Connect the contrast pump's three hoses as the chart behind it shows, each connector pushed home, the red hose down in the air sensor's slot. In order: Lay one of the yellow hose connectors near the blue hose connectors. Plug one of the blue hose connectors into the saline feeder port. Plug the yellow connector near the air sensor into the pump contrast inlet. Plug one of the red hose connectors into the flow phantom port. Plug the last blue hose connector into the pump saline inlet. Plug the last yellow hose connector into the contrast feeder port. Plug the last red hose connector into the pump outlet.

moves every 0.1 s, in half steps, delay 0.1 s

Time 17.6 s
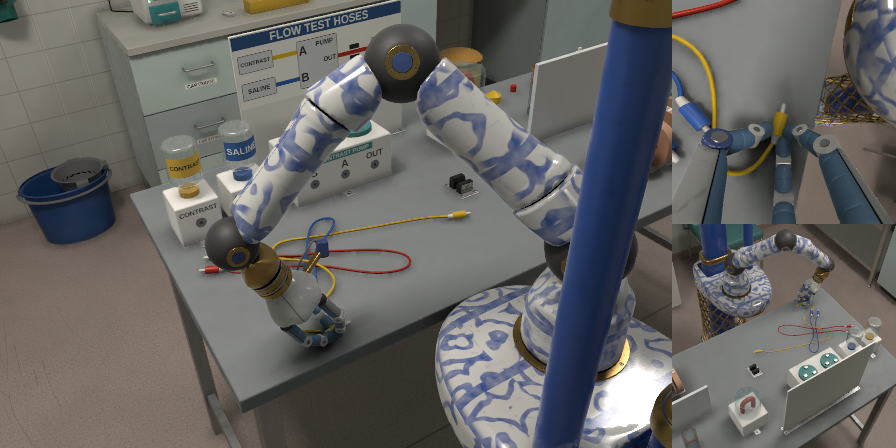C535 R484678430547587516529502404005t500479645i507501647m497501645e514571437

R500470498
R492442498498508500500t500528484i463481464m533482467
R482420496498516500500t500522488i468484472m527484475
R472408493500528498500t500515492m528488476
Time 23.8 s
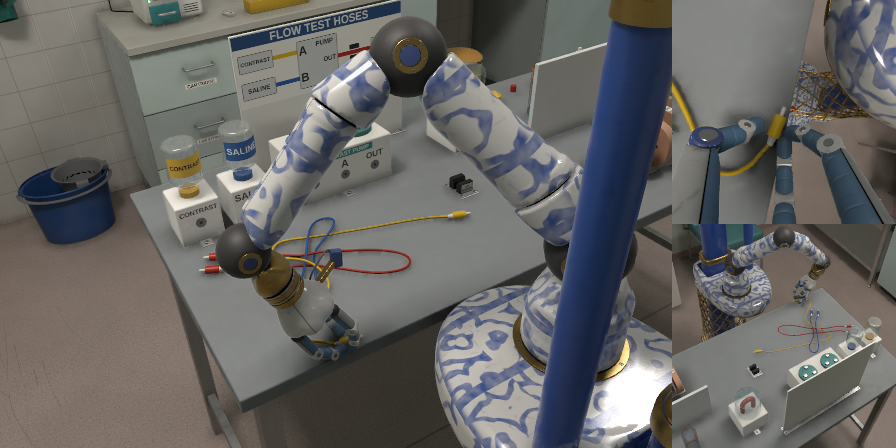C535 R489677422548587513526500403014t500469647i508504648m496503646e515568435

R502506500t500505500
R502508500t500505500i495499498
Rt500505500
R502510500t500505500
Rt500506500
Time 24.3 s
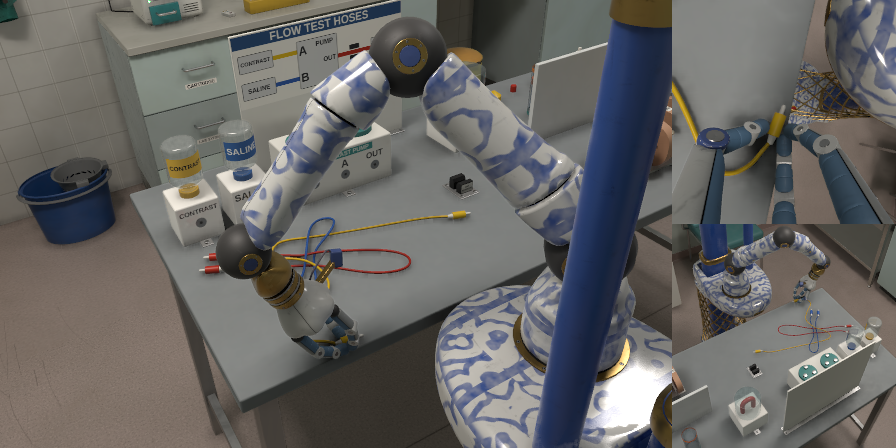C535 R489677422548587514525501403011t500473647i509503649m497502647e515568435

Rt500513495i479490487m514491490
Rt500525488i466483472m528483475
Rt500532480i458479456m536479459
Rt500531482m536480461
Ri459480458
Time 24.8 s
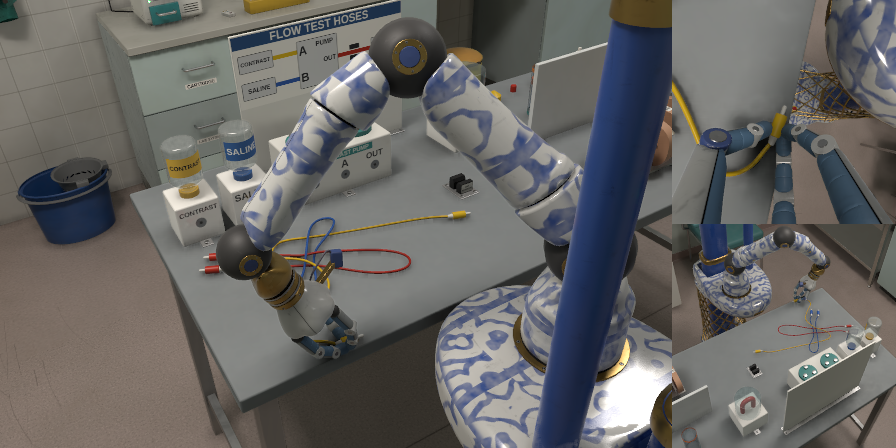C535 R489678423548587514525501403005t500477645i507500648m498501646e515569435

R500504498
R500490500
R498468502
R490440506498506500500t500527485i461481462m534480465
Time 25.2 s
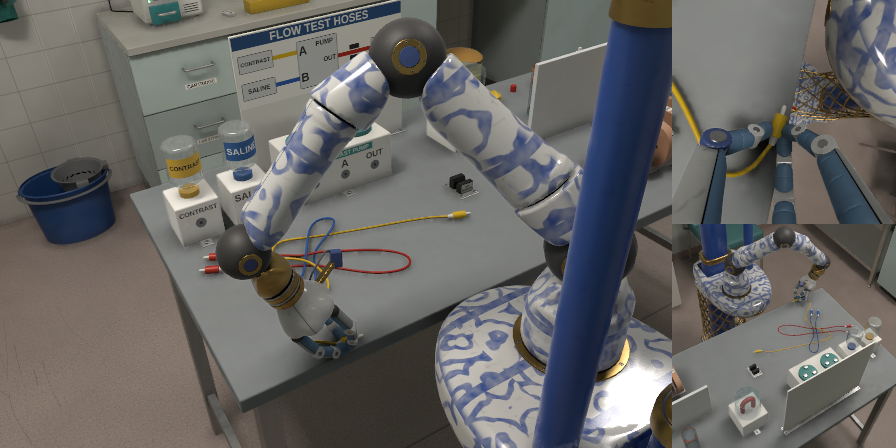C535 R489676423548587513526500403005t500478645i507500648m498502646e517567435

R476422507500514500500t500522489i466484471m528483474
R460412511500524498500i466484470m529483473
R448408511500532498500t500525486i463482465m532481468
R434416512500546500500t500528484i460481460m534480463
